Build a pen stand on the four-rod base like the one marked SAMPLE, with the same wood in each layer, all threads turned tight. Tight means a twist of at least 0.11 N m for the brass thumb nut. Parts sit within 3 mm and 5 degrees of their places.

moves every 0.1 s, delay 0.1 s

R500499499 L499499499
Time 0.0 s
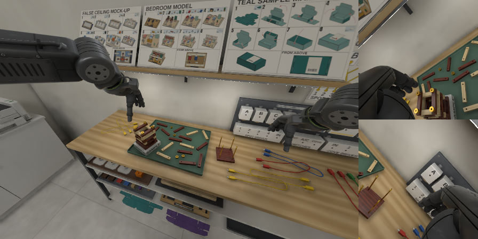C534 R584568324500600500515500599081t513490603i518589604m503590605r489590602l476588586e613510234 L459551340500600500486500401081t513510603i518411604m503410605r489410602l476412586e398502267 E509534

L493503498
L483508497500498500500
L469516495500497500500
L456522493500496500500
L447527492500495500500
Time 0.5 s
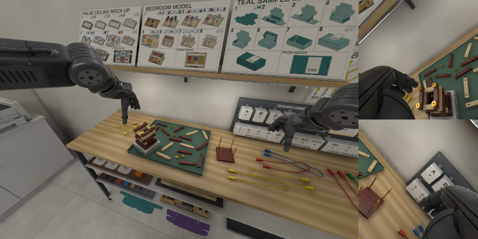C534 R584568324500600500515500599081t513490603i518589604m503590605r489590602l476588586e613510234 L453554339500600500488500401081t513510603i518411604m503410605r489410602l476412586e395504265 E509534

L443528492500494500500
L442529492500494500500
L442530492500494501500
L445528492500495501500
L450526492500495501500e474565483
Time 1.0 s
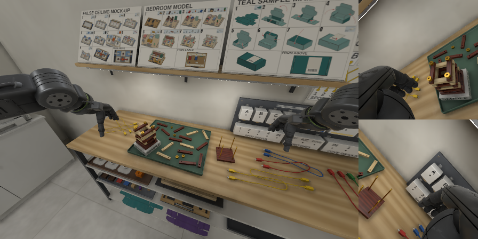C534 R584568324500600500515500599081t513490603i518589604m503590605r489590602l476588586e613510234 L430566336501600500496500400081t513510603i518411604m503410605r489410602l476412586e380522256 E509534

L456524493500496501500e483549483
L456525494499496501500e492514475
L452527493499495501500e499483466
L444528491499494501500e503472463
L441528490500494501500
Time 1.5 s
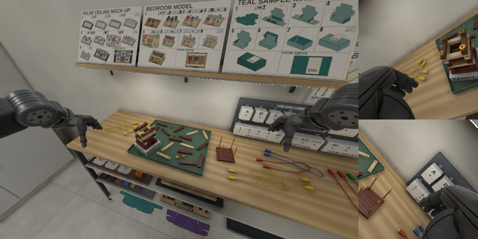C534 R584568324500600500515500599081t513490603i518589604m503590605r489590602l476588586e613510234 L411577334501600500502500400081t513510603i518411604m503410605r489410602l476412586e373536247 E509534

L440528490500494501500
L441529491500494501500
L448525492500494501500
R500500499 L458520493
L473512495501497501500
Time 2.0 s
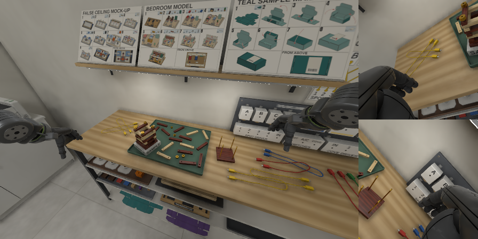C534 R584568324500600500515500599081t513490603i518589604m503590605r489590602l476588586e613510234 L388588331501600500510500400081t513510603i518411604m503410605r489410602l476412586e374529236 E509534

L486506497
L495502498
hold
hold
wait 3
L501499498
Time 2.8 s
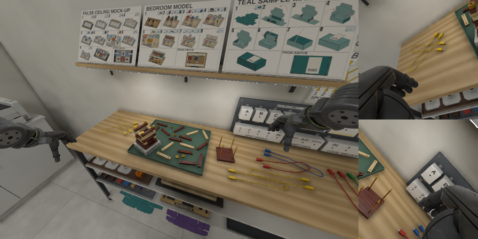C534 R584568324500600500515500599081t513490603i518589604m503590605r489590602l476588586e613510234 L382590330500600500511500401081t513510603i518411604m503410605r489410602l476412586e374529235 E509534

L502498498
hold
hold
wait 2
R502499498
R506498497501502500500
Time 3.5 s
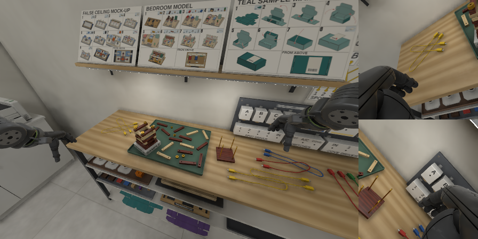C534 R584568324500600500515500599081t513490603i518589604m503590605r489590602l476588586e613510234 L383590330500600500511500401081t513510603i518411604m503410605r489410602l476412586e374528234 E509534

R513497495501504501500
R521496492502506501500e505503486
R529495489503509502500e506505480
R535496486503511503500e508507475
R540497482503513504500e510513471
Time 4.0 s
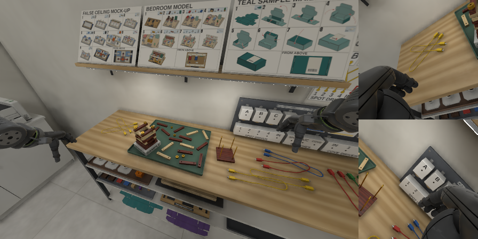C534 R591567322498600502522498597081t513490603i518589604m503590605r489590602l476588586e615512230 L383590330500600500511500401081t513510603i518411604m503410605r489410602l476412586e374528234 E509534

R542499480504514506500e511518468
R543503478504515508500e512524466
R540509477504514510500e513530467
R535515477503514511500e514536470 L500499499
R527521480503512513500e514542474
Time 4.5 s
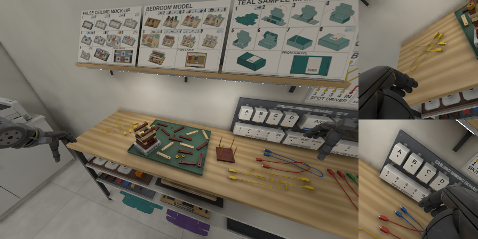C534 R607568314488599509541496591081t513490603i518589604m503590605r489590602l476588586e620520217 L383590330500600500511500401081t513510603i518411604m503410605r489410602l476412586e374528235 E509534

R517526486502510514500e514547482
R505530493502506515500e513551491
R492532501501503515500e512551501
R479531509501499515500e511551512
R466528516500495513500e510546522
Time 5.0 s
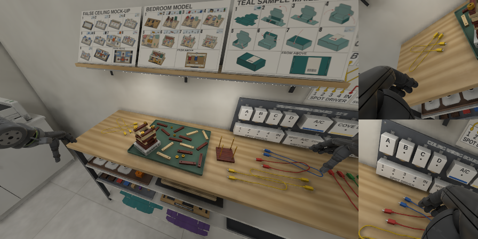C534 R611579311469594515551503586081t513490603i518589604m503590605r489590602l476588586e625539209 L382590330500600500511500401081t513510603i518411604m503410605r489410602l476412586e374529235 E509534

R456524522500492510500
R448518525499489507500e504532540 Le500501500
R443512526499487504500e501522546 Le500501501
R441505526499486500500e499511550
R443501523499485496500e497499551
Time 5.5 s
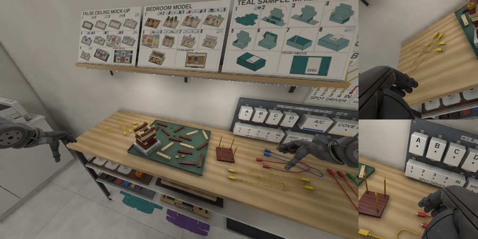C534 R591588320456590509539510592081t513490603i518589604m503590605r489590602l476588586e628555222 L382590330500600500511500401081t513510603i518411604m503410605r489410602l476412586e374529235 E509534

R447497520499485492500e494488549 Le501498501
R453494516500486489500e492480545 Le501499500
R462492513500488486500e490474540
R470491510500490484500e488469536
R479490508500492483500e488466529
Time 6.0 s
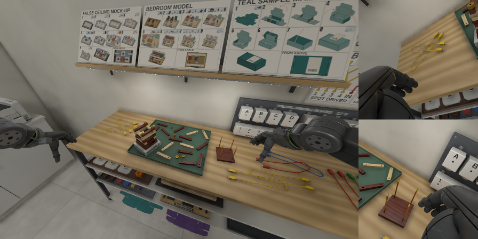C534 R572586328468595500521508597081t513490603i518589604m503590605r489590602l476588586e626551241 L382590330500600500511500401081t513510603i518411604m503410605r489410602l476412586e375528234 E509534

R486490506501494483500e487464523
R493490504501496484500e488464516
R498490503501497485500e489469512
R502490502501498487500e489472509
R503491502501499489500e491477506
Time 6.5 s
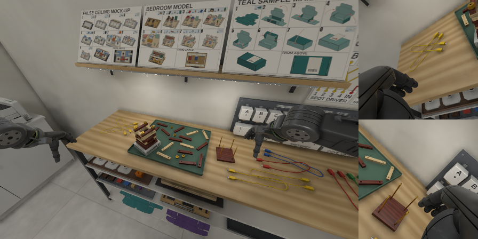C534 R568583330490600499515503599081t513490603i518589604m503590605r489590602l476588586e621537250 L382590330500600500511500401081t513510603i518411604m503410605r489410602l476412586e375528234 E509534

R503493501501500492500e493482504
R503495500501500494500e495488502
hold
hold
hold
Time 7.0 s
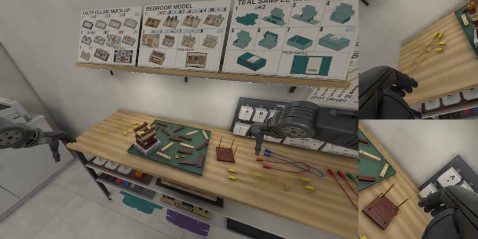C534 R569581331500600500514500599081t513490603i518589604m503590605r489590602l476588586e618530252 L383590330500600500511500401081t513510603i518411604m503410605r489410602l476412586e375528234 E509534

hold
hold
hold
hold
R501499498
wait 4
Ri501500500r500495501l500499500
Rm501500500r500472498l501485506
Ri502500500m502500500r501448478l504459500
Rr502452460l506447479
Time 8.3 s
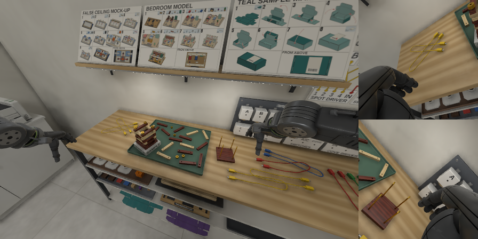C534 R569580331500600500514500599081t513490603i519589604m504590605r490573603l477580589e618530252 L382590330500600500511500401081t513510603i518411604m503410605r489410602l476412586e375528234 E509534

Rr501473458l504462462
Rr500493476l501484465
Rl500500483
Rr500500498l501500496
R496501500t500505501i500492501m500495500r501500496l501500497
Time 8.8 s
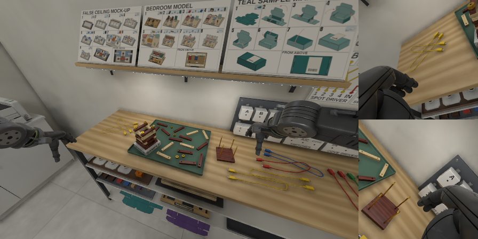C534 R569580331500600500514500599081t513489603i520589604m505590605r491533559l481533553e618530252 L382590330500600500511500401081t513510603i518411604m503410605r489410602l476412586e375528234 E509534

R486505502500499500500t500510501i500487501m500489500
R473509504500497500500t500511501i500486501m500488500
R459514507500496500500t500513500i500489500m500488500
R449518510500495501500t500512500i500489500m500488500
R444520511500494501500t500512500i500489500m500488500e469495543
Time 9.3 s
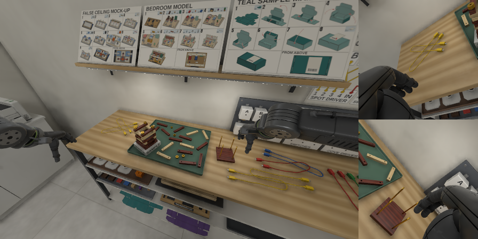C534 R560584333501600500511500599058t513503605i520572606m505575605r492533556l482532550e615529257 L382590330500600500512501401081t513510603i518411604m503410605r489410602l476412586e375528235 E509534

R442521511500494501500t500513500i500489500m500488500e465496543
R442521510501494501500t500512500i500490500m500488500e462498542
R442521510501494501500t500510500i500494500m500495500
R442520511501494501500t500503500i500496500m500495500
R442521511500493501500t500503500m500497500
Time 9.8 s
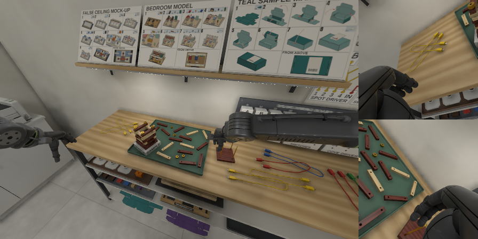C534 R536592338500600500503500600026t513520605i520558606m505560605r492533556l482532550e601528275 L383590330500600500512500401081t513510603i518411604m503410605r489410602l476412586e375528234 E509534

R442521511500493500500t500505499i500496499m500495499e455510535
R447519510501494500500t500501500i500499500m500498500e456510530
R455516508501495501500e463509523
R468511505t500499500i500502500
R483506502i500501500
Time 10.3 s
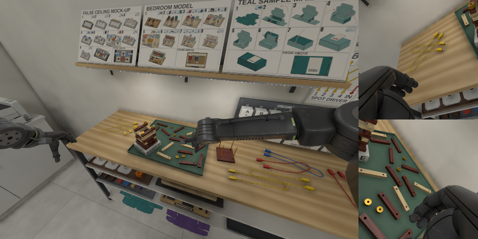C534 R515601342500600499495501600021t513522604i520556606m505556605r492533556l482532550e583532288 L383591330500600500512500401081t513510603i518411604m503410605r489410602l476412586e375528234 E509534

hold
hold
hold
hold
hold
B506501496
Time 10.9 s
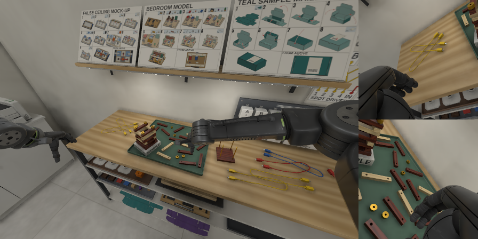C534 R512602342500600500494500600022t513522604i520557605m505556605r492533556l482532550e580533290 L383590330500600500511500401081t513510603i518411604m503410605r489410602l476412586e375528234 E509534

B517503490
R501501502 B530505483
L501502505499500500500 B540507477
B546508473
B548509472
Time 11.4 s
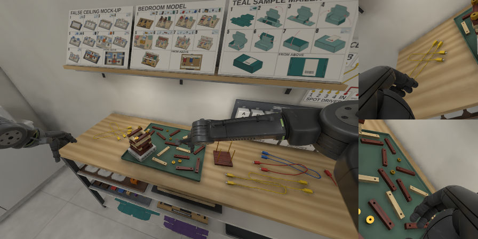C534 R512602343500600500494500600022t513522604i520557605m505556605r492533556l482532550e580533292 L383590331500600501511501401081t513510603i518411604m503410605r489410602l476412586e375528236 E509534

B546508474
B540507477
B531505482
B519503488
hold
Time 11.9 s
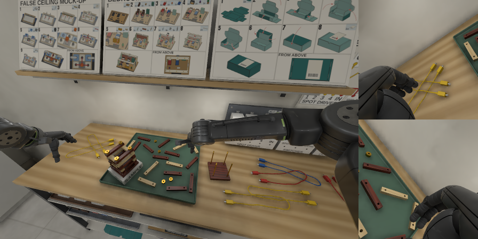C535 R512602342499600500494500600022t513522604i520557605m505556605r492533556l482532550e580533289 L383591329500600500511500401081t513510603i518411604m503410605r489410602l476412586e375527233 E509534

hold
hold
hold
hold
hold
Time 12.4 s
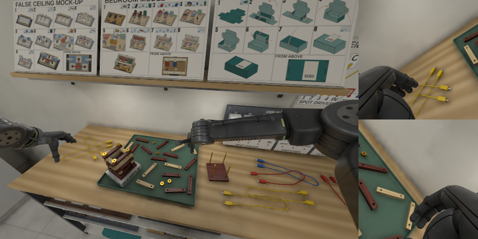C534 R512601343500600500494500600022t513522604i520557605m505556605r492533556l482532550e580533291 L383590330500600500511500401081t513510603i518411604m503410605r489410602l476412586e375528235 E509534

hold
hold
L501498497
hold
hold
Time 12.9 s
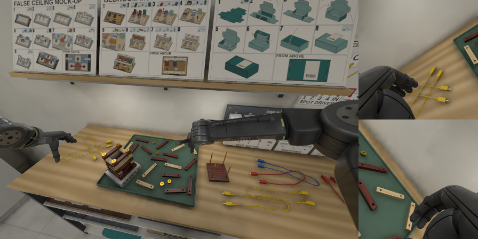C534 R512602343500600500494500600022t513522604i520557605m505556605r492533556l482532550e580533290 L383590330500600500511500401081t513510603i518411604m503410605r489410602l476412586e375528235 E509534

hold
hold
R501503499500496500500
R501508499500491500500
R501515500500486500500
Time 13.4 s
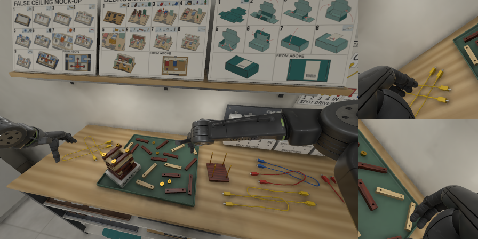C534 R512602343500600500493500600022t513522604i520557605m505556605r492533556l482532550e580533290 L383591330500600500511500401081t513510603i518411604m503410605r489410602l476412586e375528234 E509534

R501519500501482500500
R501522501501479500500
R500523500501478500500
R500523500501477500500e506513500
R501523500500477500500e503511501
